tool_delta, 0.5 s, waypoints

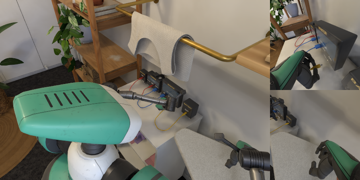R 357 666 361, -11 99 10, 67 0 74, 15, tips 17 25 106, 17 68 108, 7 43 74, -10 40 66, -21 39 59. L 189 832 792, 34 91 23, 57 -1 -82, 1, tips 18 -35 106, 19 -57 108, 6 -45 63, -11 -43 56, -22 -42 51. Base. Camera 868, -1 65 76, 100 2 0

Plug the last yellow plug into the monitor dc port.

R500500500500500500499t500500500i499500500m500500499r500500500l501500499 L525500511500500498501t501494498i501506497m500500500r500500500l500500500 B500500500
